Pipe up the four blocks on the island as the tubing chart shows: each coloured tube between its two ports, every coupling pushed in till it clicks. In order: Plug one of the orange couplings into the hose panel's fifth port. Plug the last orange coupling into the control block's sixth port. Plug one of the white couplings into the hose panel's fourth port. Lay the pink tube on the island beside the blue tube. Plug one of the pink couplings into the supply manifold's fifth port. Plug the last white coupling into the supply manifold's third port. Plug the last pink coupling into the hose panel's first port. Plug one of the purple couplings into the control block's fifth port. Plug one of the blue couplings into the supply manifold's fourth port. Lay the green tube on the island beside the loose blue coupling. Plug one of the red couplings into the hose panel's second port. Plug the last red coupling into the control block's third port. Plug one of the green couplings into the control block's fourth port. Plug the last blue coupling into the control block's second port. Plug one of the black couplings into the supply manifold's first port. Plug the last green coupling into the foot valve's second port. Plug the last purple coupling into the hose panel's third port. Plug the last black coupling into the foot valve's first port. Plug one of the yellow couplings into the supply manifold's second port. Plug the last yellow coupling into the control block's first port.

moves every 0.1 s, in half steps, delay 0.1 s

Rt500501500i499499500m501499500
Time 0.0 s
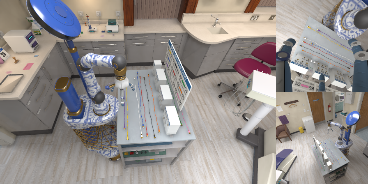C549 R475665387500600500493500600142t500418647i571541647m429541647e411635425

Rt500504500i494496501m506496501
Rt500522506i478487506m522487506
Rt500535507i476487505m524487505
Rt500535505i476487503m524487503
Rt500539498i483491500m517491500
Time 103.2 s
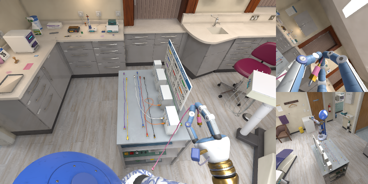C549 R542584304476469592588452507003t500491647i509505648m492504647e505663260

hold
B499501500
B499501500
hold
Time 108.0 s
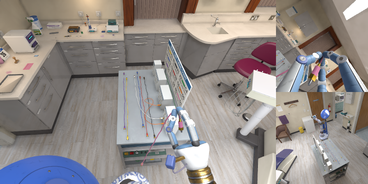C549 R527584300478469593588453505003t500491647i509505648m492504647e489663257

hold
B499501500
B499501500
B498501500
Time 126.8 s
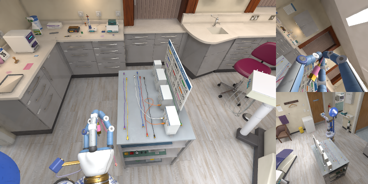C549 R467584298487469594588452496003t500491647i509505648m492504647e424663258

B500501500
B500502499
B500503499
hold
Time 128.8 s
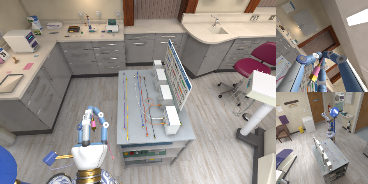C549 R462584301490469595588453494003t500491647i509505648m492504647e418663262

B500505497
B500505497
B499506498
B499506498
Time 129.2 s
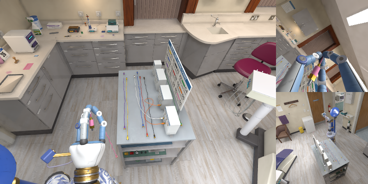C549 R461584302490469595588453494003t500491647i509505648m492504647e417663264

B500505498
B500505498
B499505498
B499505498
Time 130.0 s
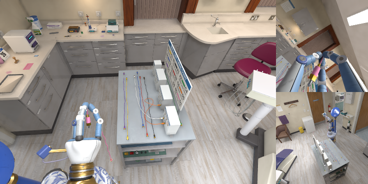C549 R457584304491469595588452493003t500491647i509505648m492504647e413663267

B499504498
B500504498
B500503498
B500503499
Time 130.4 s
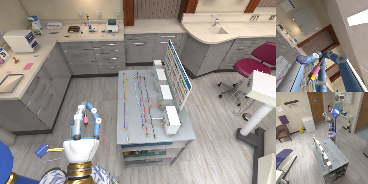C549 R456584305492469595588452492003t500491647i509505648m492504647e412663267

hold
B500502499
B500502499
B500502499
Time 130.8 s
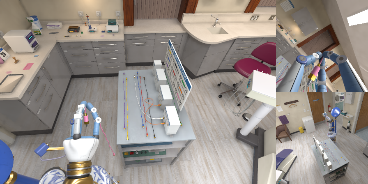C549 R456584305492469595588453492003t500491647i509505648m492504647e411663268

hold
hold
B500501500
hold
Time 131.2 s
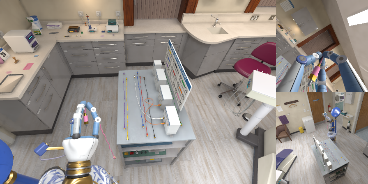C549 R456584305492469595588453492003t500491647i509505648m492504647e411663268

B499503499
B499503498
hold
hold
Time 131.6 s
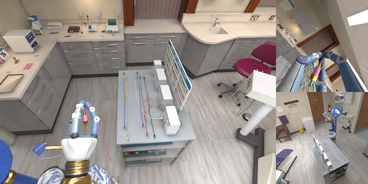C549 R455584306493469595588452491003t500491647i509505648m492504647e410663269

B500501500
hold
B500502499
hold
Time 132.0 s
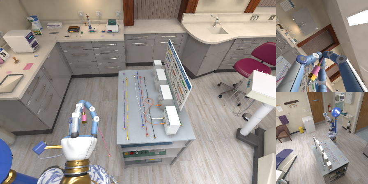C549 R455584306493469595588452491003t500491647i509505648m492504647e410663269

B500502499
B500502499
B500503499
B499503499
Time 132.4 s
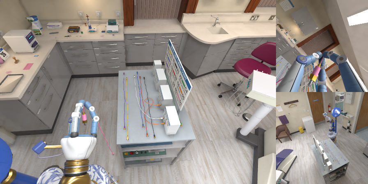C549 R454584307493469595588452491003t500491647i509505648m492504647e409663270

B499504498
B500504498
B500504498
B500504498
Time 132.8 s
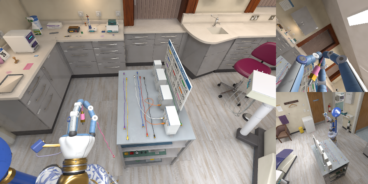C549 R453584307493469595587452491003t500491647i509505648m492504647e408663271

B499504498
B499505498
B500505498
B500505498
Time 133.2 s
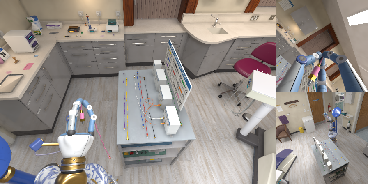C549 R452584308494469595587452490003t500491647i509505648m492504647e406663272

B500505498
B499505498
B499506498
B499506498
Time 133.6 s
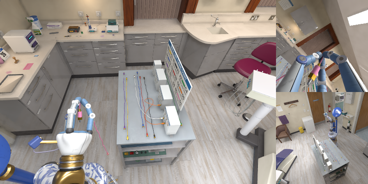C549 R451584309495469595587453490003t500491647i509505648m492504647e405663273

B500505497
B500505497
B500506498
B499506498
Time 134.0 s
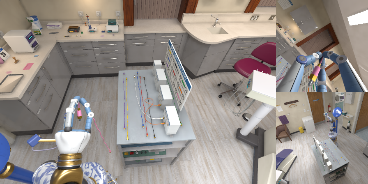C549 R450584310495469595587453489003t500491647i509505648m492504647e404663275

B499505498
B499505497
B500505497
B500505498
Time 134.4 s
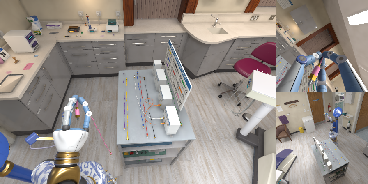C549 R448584311496469595587453488003t500491647i509505648m492504647e402663276

B500505498
B499505498
B499505498
B500505498
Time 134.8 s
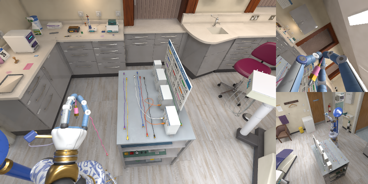C549 R447584313497469595587452488003t500491647i509505648m492504647e400663277

B500504498
B500504498
B499504499
B499503499
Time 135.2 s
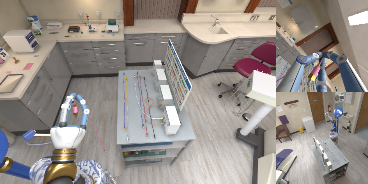C549 R446584313497469595587453487003t500491647i509505648m492504647e399663279

B500503499
B500503499
B500502499
B500502499
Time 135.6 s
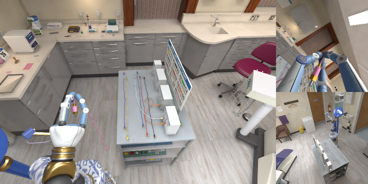C549 R444584314497469595587452487003t500491647i509505648m492504647e398663280

hold
hold
B500501499
hold
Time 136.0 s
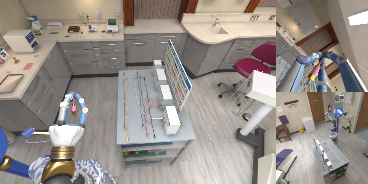C549 R445584314498469595587452487003t500491647i509505648m492504647e398663280

hold
B499503499
B499505498
B499506497
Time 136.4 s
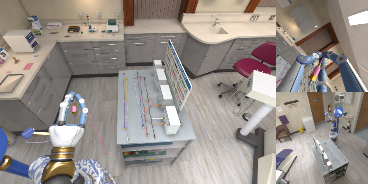C549 R444584315498469595587453487003t500491647i509505648m492504647e397663280

B500504498
hold
hold
B500501500
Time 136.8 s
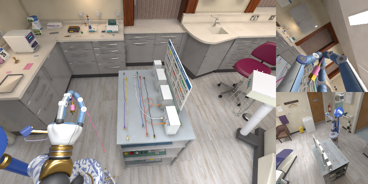C549 R443584316498469595587453486003t500491647i509505648m492504647e396663281

hold
B500502499
hold
B500502499
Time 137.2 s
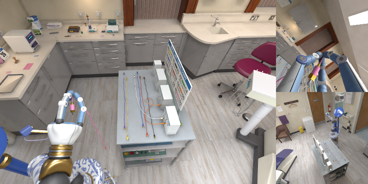C549 R443584316499469595587453486003t500491647i509505648m492504647e396663282

B499503499
B499503499
B500503499
B500503498
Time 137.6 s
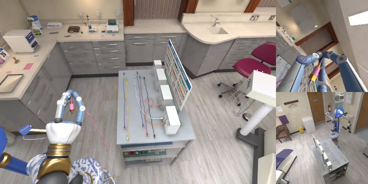C549 R442584317499469595587452486003t500491647i509505648m492504647e395663282

B500504498
B499504498
B499504498
B500505498
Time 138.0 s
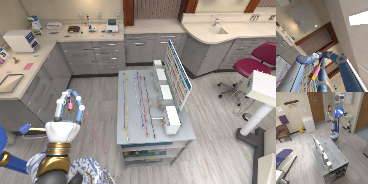C549 R441584317499469595587452485003t500491647i509505648m492504647e394663283

B500505498
B500505498
B499505498
B499505498
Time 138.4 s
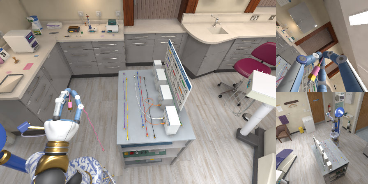C549 R440584318500469595587452485003t500491647i509505648m492504647e393663285

B500505498
B500506497
B499506497
B499505498
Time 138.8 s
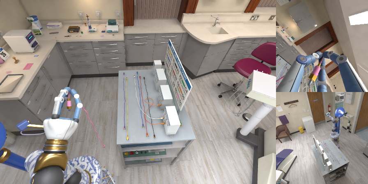C549 R439584320501469595587453484003t500491647i509505648m492504647e391663286

B500505498
B500506497
B499506497
B499505498
